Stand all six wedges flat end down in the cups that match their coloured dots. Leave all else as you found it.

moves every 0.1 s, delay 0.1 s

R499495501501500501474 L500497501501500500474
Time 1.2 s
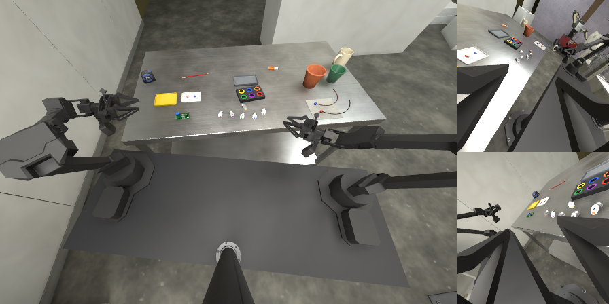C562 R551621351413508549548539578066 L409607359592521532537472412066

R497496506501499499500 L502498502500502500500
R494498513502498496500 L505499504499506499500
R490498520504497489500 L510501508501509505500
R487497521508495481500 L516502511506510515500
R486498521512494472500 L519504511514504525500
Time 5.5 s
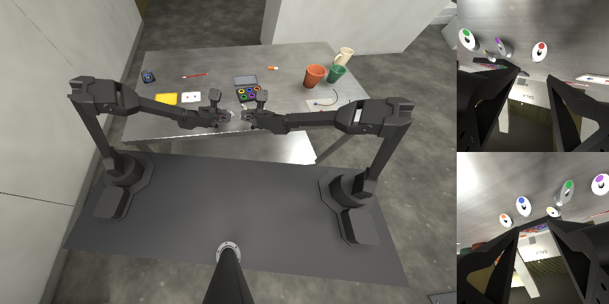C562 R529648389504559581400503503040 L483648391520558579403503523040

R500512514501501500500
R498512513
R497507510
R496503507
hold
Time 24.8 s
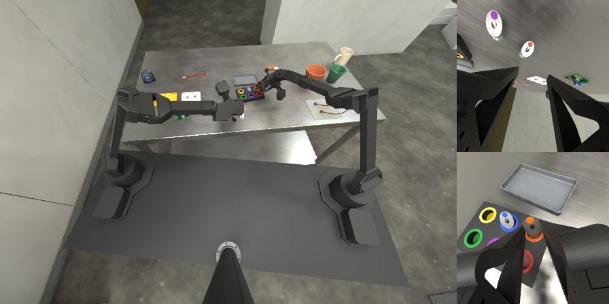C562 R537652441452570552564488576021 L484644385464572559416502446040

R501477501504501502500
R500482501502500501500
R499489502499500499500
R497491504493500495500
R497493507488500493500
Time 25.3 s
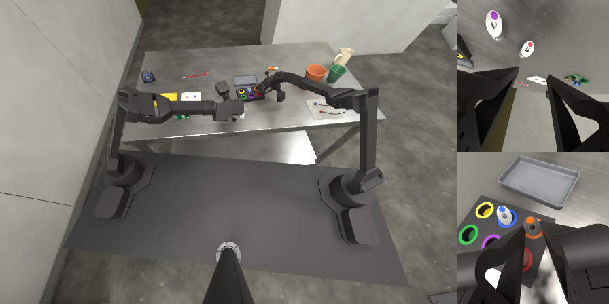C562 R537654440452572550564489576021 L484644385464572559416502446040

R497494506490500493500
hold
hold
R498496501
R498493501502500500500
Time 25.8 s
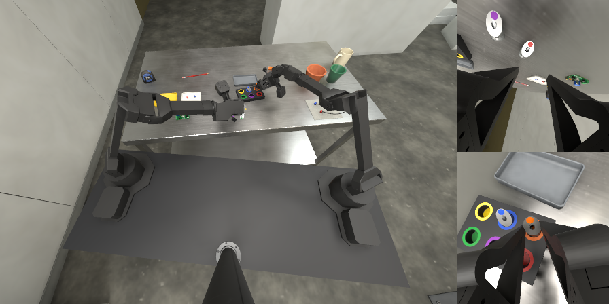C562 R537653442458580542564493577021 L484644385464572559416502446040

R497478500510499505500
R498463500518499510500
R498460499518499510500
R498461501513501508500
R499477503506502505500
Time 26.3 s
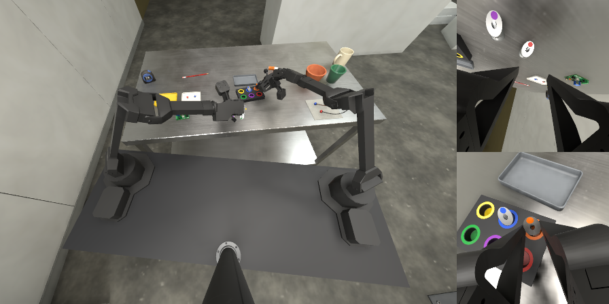C562 R537651441453572550563488577021 L484644385464572559416502446040

R500496503502501502500
R500501503
R501501503
R502489502503501502500
R503477502504501502500
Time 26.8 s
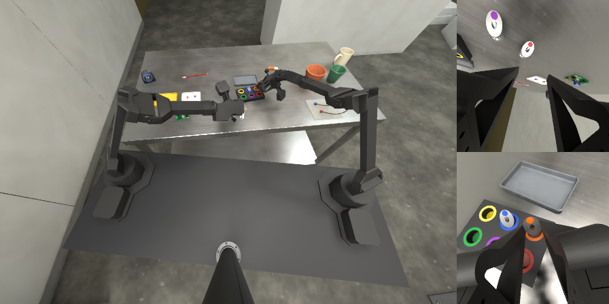C562 R537653441452571551563488576021 L484644385464572559416502446040

R502482502502501501500
R499488503499500499500
R497491505493500495500
R497493507488500492500
R498495505490500493500
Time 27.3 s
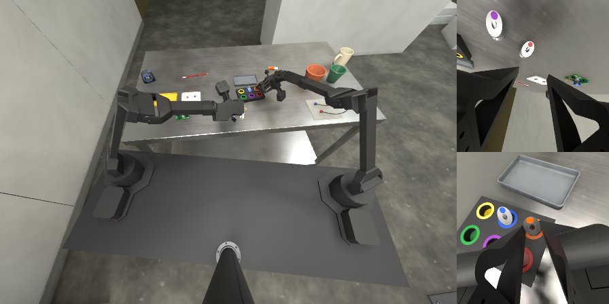C562 R537654441454575547564491576021 L484644385464572559416502446040

R499494502495500495500
R499495501
hold
R498493501502499501500
R497478502510499505500
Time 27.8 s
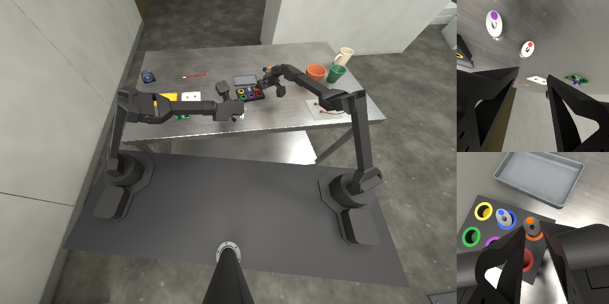C562 R537653442459581542564493577021 L484644385464572559416502446040

R497462503518499510500
R497458502518500510500
R498460502513501508500
R499477502506501504500
R500497502502501502500
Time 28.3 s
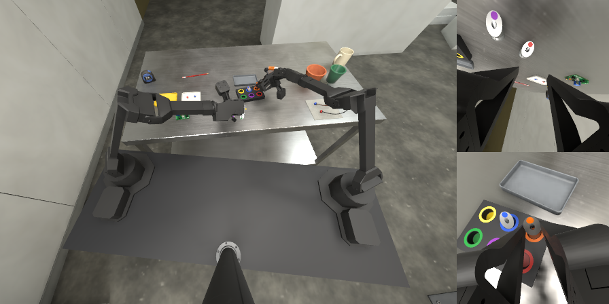C562 R537650441453572551564488576021 L484644385464572559416502446040

R500502502
hold
R501490500503500501500
R501477499504500502500
R500482500502500501500
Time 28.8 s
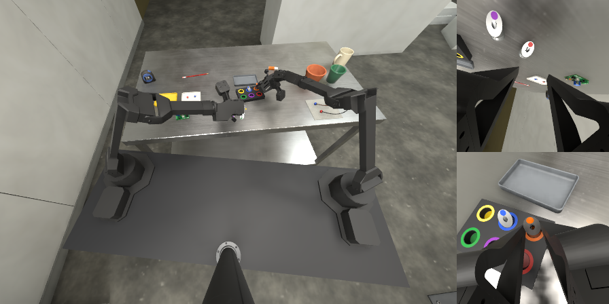C562 R537654441453572551564488576021 L484644385464572559416502446040

R498487502499500499500
R497490504493500496500
R497491507489500493500
R498494505490500493500
R499494503
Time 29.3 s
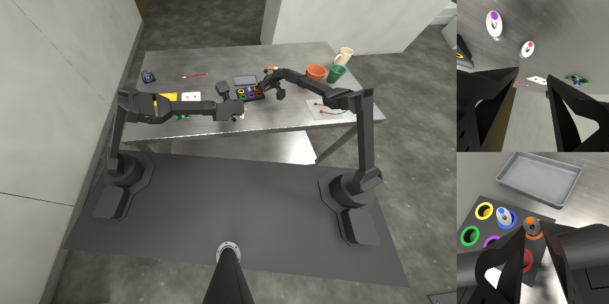C562 R537654442456579544564493576021 L484644385464572559416502446040

hold
hold
R497473502511499506500
R496454503519499511500
R496445505520500512500
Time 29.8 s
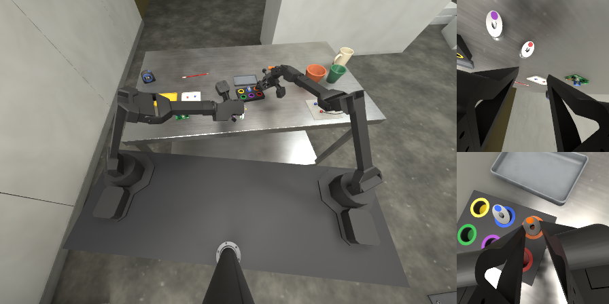C562 R537655441456579544563491577021 L484644385464572559416502446040

R496446506
R497470505507502505500
R500498500502501501500
R501506498500500500500
R501504498501500501500
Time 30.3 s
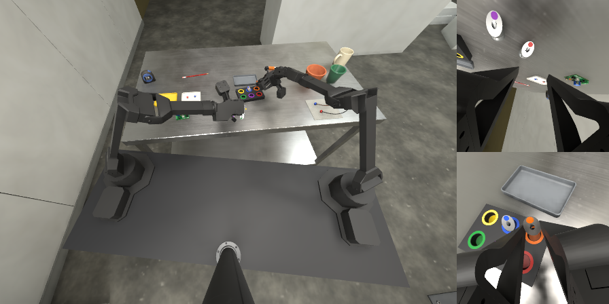C562 R537650442453572551564489576021 L484644385464572559416502446040

R501491498503500502500
R501479498505500503500
R500482500502500501500
R497487502499500499500
R496490506493500495500
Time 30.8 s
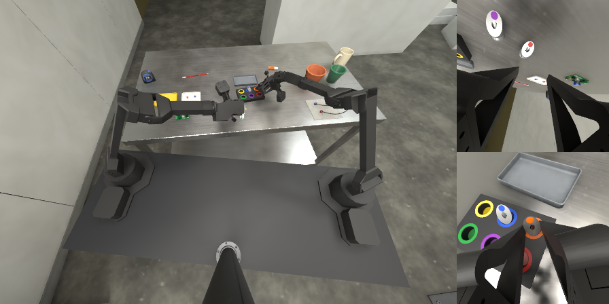C562 R537654440453573549564489576021 L484644385464572559416502446040

R496493508488500493500
R497495505490500493500
hold
hold
hold
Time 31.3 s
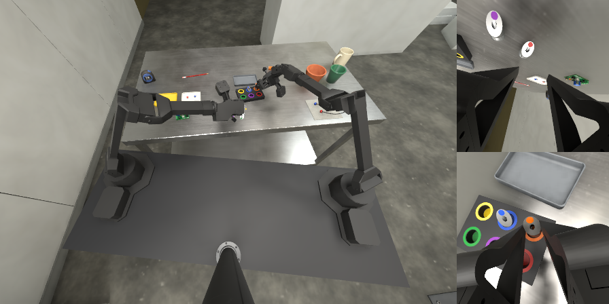C562 R537653442459581541564494577021 L484644385464572559416502446040

R498479502507499504500
R498464504514500508500
R497461503519499510500
R497464503519500511500
R498479502513501508500
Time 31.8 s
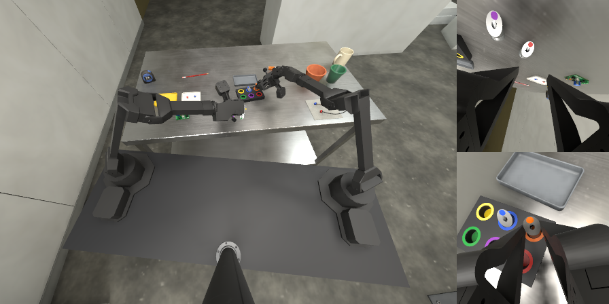C562 R536651441453573549563489577021 L484644385464572559416502446040

R500496500506502505500
R502489499
R503476499503500502500
R503480500502500500500
R501487501501500500500
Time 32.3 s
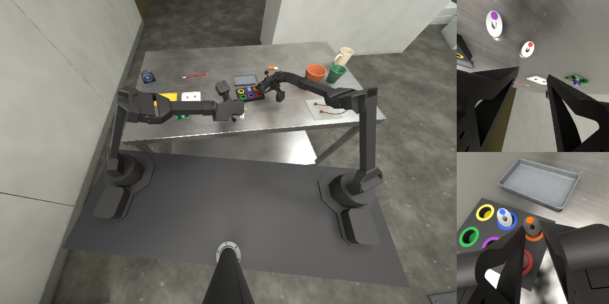C562 R537654440452571551564489576021 L484644385464572559416502446040

R500487503
hold
R499487504502500501500
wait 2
R500488504499500501500
R500489503496499500500
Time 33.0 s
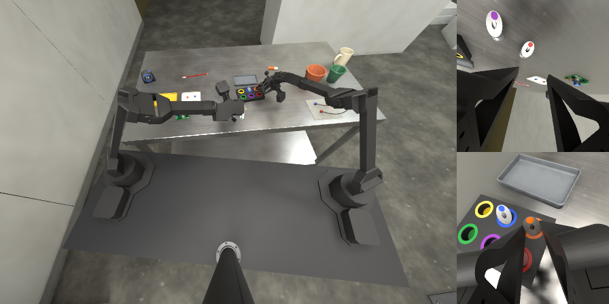C562 R537654440452572550564489576021 L484644385464572559416502446040

R499491503494499499500
R498493503493500497500
R497493503494500496500
R497492503495500496500
R497490503
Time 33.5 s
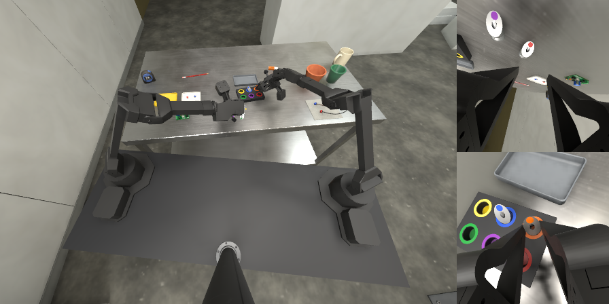C562 R537655440456580541564496577021 L484644385464572559416502446040

hold
R497488503501500500500
hold
hold
R496488502502499501512
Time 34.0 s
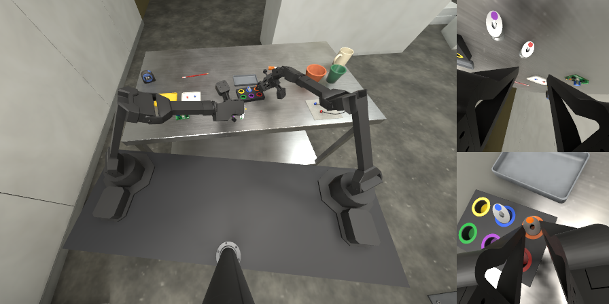C562 R537656440457581540564496577021 L484644385464572559416502446040

hold
hold
hold
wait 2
R498468504505500503500 L511493503501500498500
R500449504507500503500 L521494505501500497500
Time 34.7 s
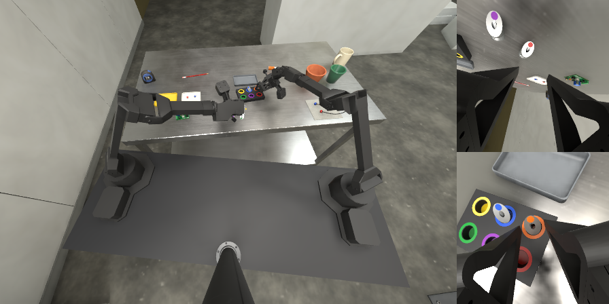C562 R537656440457581539564496577033 L484644385464572559416502445040

R506437497 L533497509
R513430487507500503500 L540500512
R520438478 L539505513
R523451475504500502500 L533509513
R519462479503501502500 L523509509
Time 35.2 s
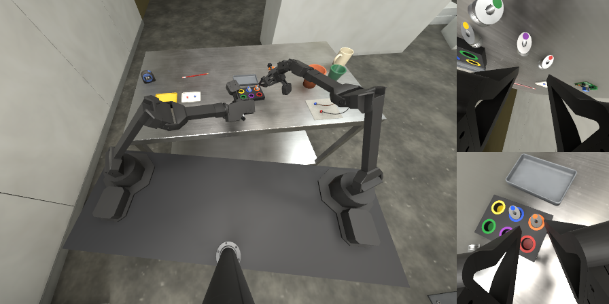C562 R543642433456580541563495577033 L498648390464573559416503446040

R513469485 L514506506500499499500
L508500504
R502475497
R501476500504500502500
hold
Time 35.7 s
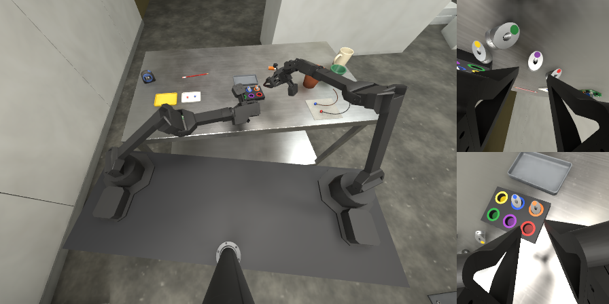C562 R545641430456581540564496577033 L501651390463573558416502445040

R500475502
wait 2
L500488504502500497500
L499488506503500496500
L496501508502499497500
L495509509502499498500
L495508510
L497505508
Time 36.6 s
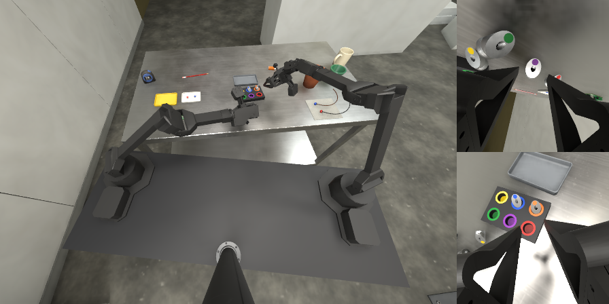C562 R545641430456581540564496577033 L499657392463573558417502445040

L499500506501500499500
hold
hold
hold
hold
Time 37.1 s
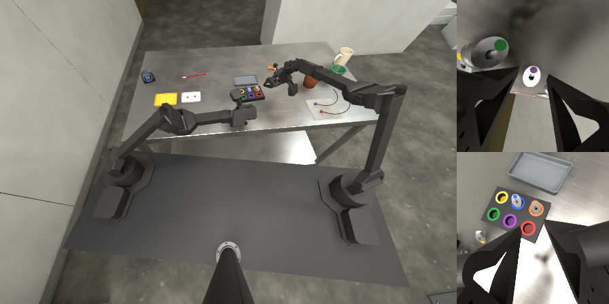C562 R545641430456581540564496577033 L498659392463573558417501445040

L501492503501500499460
hold
hold
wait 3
R500474495509497497507 L503477505502501493500
R500473487514493492500 L505463508502502488500
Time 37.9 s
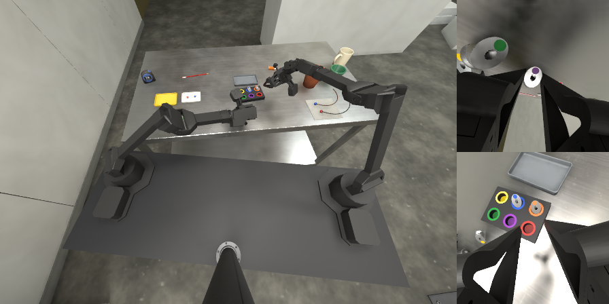C562 R546641429457581540563495577035 L498659392463573558416501445021

R500471474522486483500 L507458510501507480500
R499472462527478476500 L508456512499512472500
R499474454530471470500 L510462513498513465500
R500476450530466466500 L511467514497511459500
R503478449529463465500 L514470517495504453500
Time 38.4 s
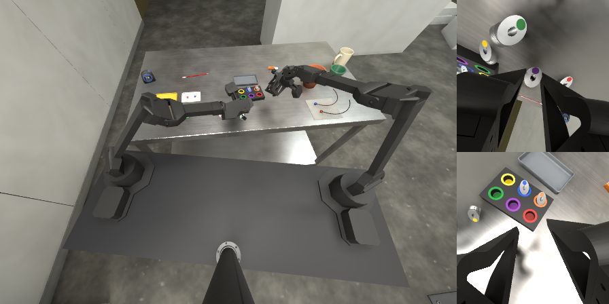C562 R547639417469580552535459584040 L501652395491581558414523455021

R504479448527461464500 L518469521492497449500
R505479447525460464500 L523472527489487448500
R504480446524460463500 L528474533485479449500
R504482444522460462500 L532473536481472452500
R505484444521460461500 L536472538477469455500
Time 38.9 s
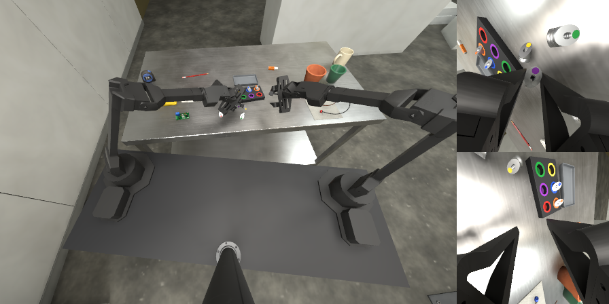C562 R549636395478575562462435565040 L508649404538579548451561438021

R507486445521461459500 L536477539473467458500
R508487449522463458500 L535479540470468460500
R507487453523466458500 L535481541468469461500
R505487457523468458500 L533483540467472462500
R503486464522472461500 L529485535468476466500
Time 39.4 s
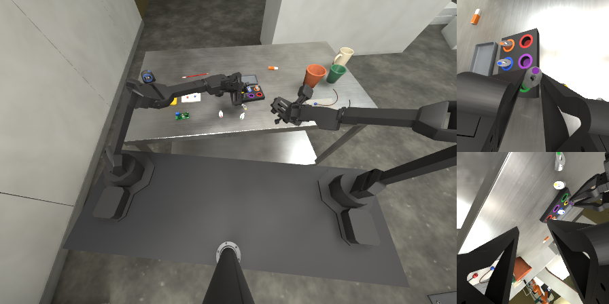C562 R551635373485568572408464514040 L522645419559570540518537409021

R502487471521477467500 L524487529472482471500
R502488480516484477500 L518490521481488479500
R502489487512490486500 L512491514490493486500
R502490493507494493500 L508490507
hold
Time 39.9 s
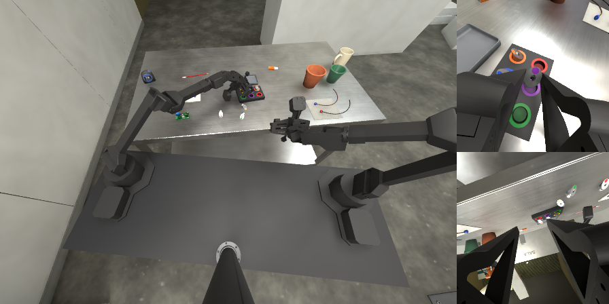C562 R552633363489556582401504484040 L529647428571562533544497410021

L504485503501499496500
L503484503
hold
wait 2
L500476501502500496500
L499470500503500494500
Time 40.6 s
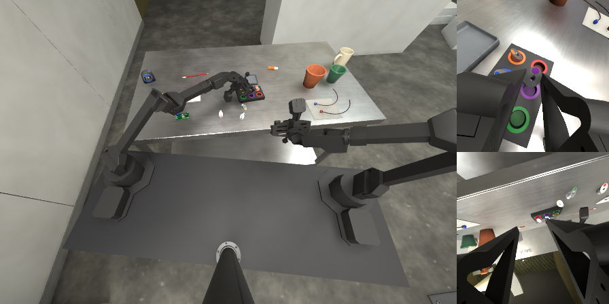C562 R552633363489555582402505483040 L529647428572562532544496410021

L499470498
L501468499
L502481500503500496500
L502495500502500498500
L503486500502500497500
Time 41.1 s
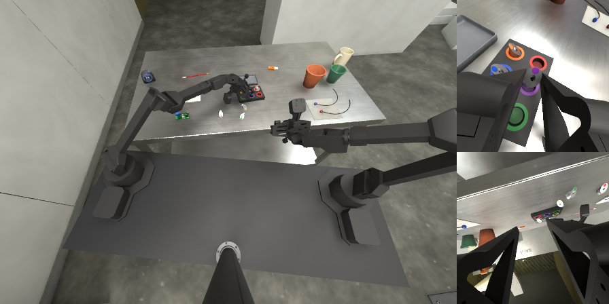C562 R552633363489555582402505483040 L529649427573561532543495410021

L503475500503500496500
L501473500
L498475501504499496500
L497483502502499498500
L499492502500499500500
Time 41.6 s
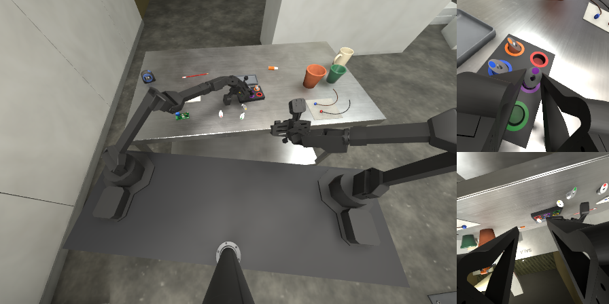C562 R552633363489555582402505483040 L528652426572561532544495410021

L502493502500500500500
L505494502500501500500
L505494501
L505490501501500499500
hold
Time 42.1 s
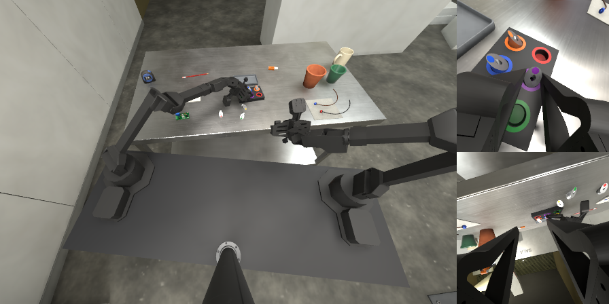C562 R552633363489555582402505483040 L528654426571563531544494410021

hold
L504488501502501498512
hold
hold
L503486501501500498500
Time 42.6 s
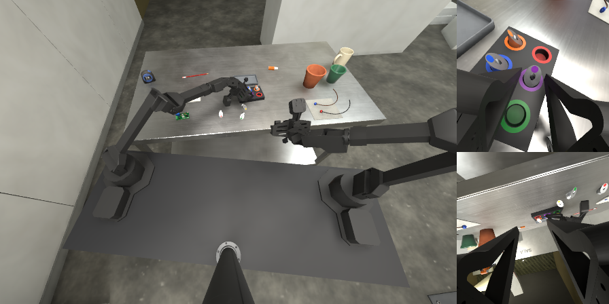C562 R552633363489555582402505483040 L528654426571564531544495410033

hold
hold
L503486502502500498500
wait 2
R489494504 L504469501503500496500
R478496509501500500500 L503452501505500495500
R459500517 L501434501506500493500
R445502523501500499500 L497417500507500492500
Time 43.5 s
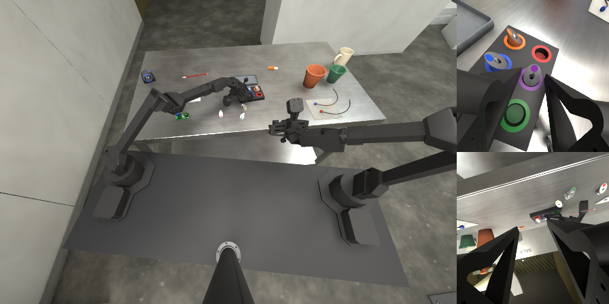C562 R545634366489556582402506483040 L528650426572563531544495410033

R435503528501500499500 L488416495507500492500
R429503531501500499500 L478429490
R426503531 L471454488503499497500
R425504530 L469475489500498499500
R425504528502501502500 L475486491499498500500
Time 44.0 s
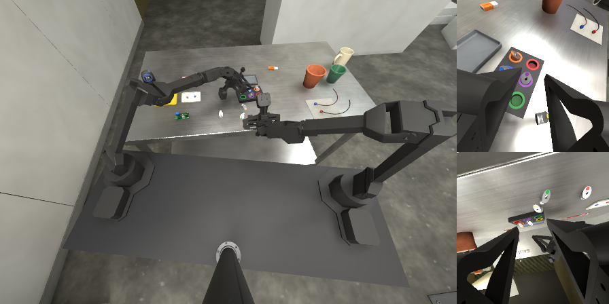C562 R518639377491556582402509483040 L519638421572562532543496410033

R426503528502501503500 L483487494
R429503530502501504500
R433504531501501505500
R443508529
R456511525500502505500
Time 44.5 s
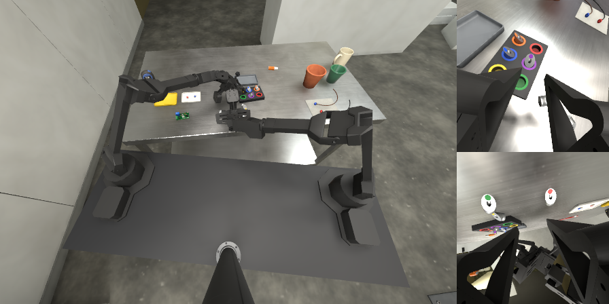C562 R491645388490556583402508483040 L516642419571564531544494410033

R472511519
R484508513
R492501508501501502500
hold
hold
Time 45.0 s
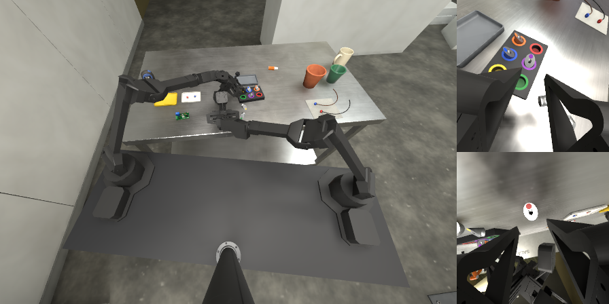C562 R486651391490556582401506484040 L516642419571564531544494410033

hold
hold
R497493507
R495498511
R495504515501501502500
R495507518
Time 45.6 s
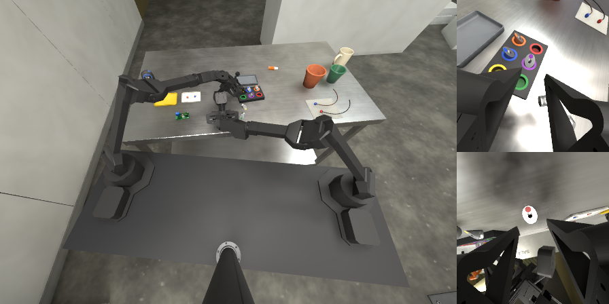C562 R486653393491556582401507485040 L516642419571564531544494410033

R496505516
R496500512501500503500
R496495508
hold
hold
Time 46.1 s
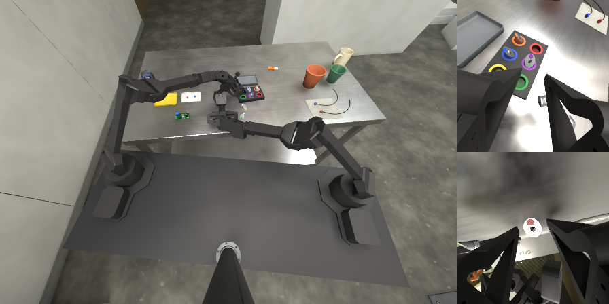C562 R485658397491557582401506485040 L516641419571564531544494410033

hold
hold
R496488503501500503460
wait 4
R497488503
hold
hold
R503472502501500504500 L493471504508501500500
